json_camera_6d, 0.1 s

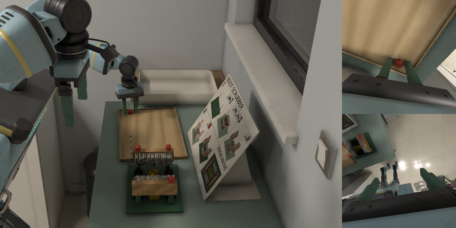R -204 -16 961, -3 87 49, -4 49 -87, 110. L -176 -15 1919, -2 87 49, -95 14 -29, 37. Base. Camera 960, 3 -87 -49
{"right": {"position": [-0.204, -0.016, 0.961], "rotation": [0.999, 0.043, -0.025, -0.043, 0.491, -0.870], "gripper": 0.110}, "left": {"position": [-0.176, -0.015, 1.919], "rotation": [0.322, 0.472, -0.821, -0.947, 0.140, -0.291], "gripper": 0.037}, "base": [0.000, 0.000, 0.000]}

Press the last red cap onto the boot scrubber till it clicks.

{"right": {"position": [-0.204, -0.016, 0.961], "rotation": [0.999, 0.043, -0.025, -0.043, 0.491, -0.870], "gripper": 0.110}, "left": {"position": [-0.176, -0.015, 1.919], "rotation": [0.322, 0.472, -0.821, -0.947, 0.142, -0.290], "gripper": 0.008}, "base": [0.000, 0.000, 0.000]}
